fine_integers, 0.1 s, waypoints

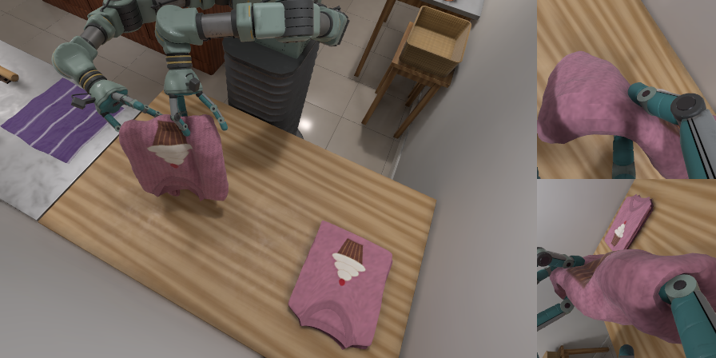R 691 -71 379, 20 91 -36, 4 -37 -93, 123, tips 0 -104 134, 1 1 142, -89 51 136. L 632 38 382, 54 39 -75, 83 -13 54, 59, tips 0 10 148, 79 -46 142, -7 -9 147. Base. Camera 963 391 1003, -43 -15 -89, -45 89 7
69096,-7099,37870,-19400,957,-2206,12287,0,-10444,13412,111,82,14175,-8872,5130,13550,63194,3825,38232,20180,19929,10657,5901,0,1039,14751,7879,-4588,14184,-675,-864,14725,0,0,0

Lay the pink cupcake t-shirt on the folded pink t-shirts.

69383,-6889,37855,-19404,966,-2252,12184,0,-10436,13419,85,24,14144,-8897,5149,13528,63531,3986,38319,20222,19762,10902,4494,0,627,14585,7876,-4557,14230,-499,-345,14554,-27,-16,-2
